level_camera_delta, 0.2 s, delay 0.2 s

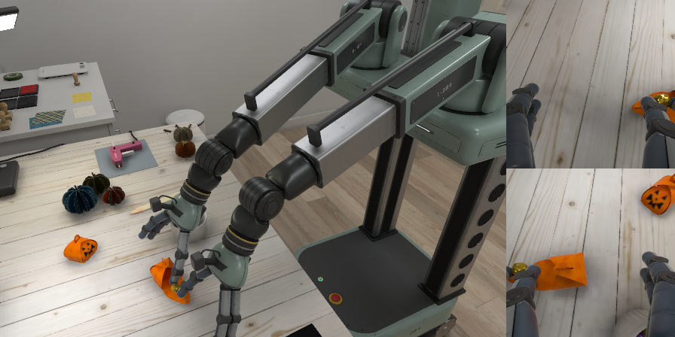R -202 583 560, -50 82 -28, -56 -6 83, 126, tips 0 -75 145, 12 74 147, -12 74 147. L -97 583 406, -45 82 -36, -57 5 82, 126, tips 0 75 145, 12 -74 147, -12 -74 147. Camera 623, 0 55 84, 100 1 0

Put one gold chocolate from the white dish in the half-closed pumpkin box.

R498519504500500500500t500492496 L501519500t500507497
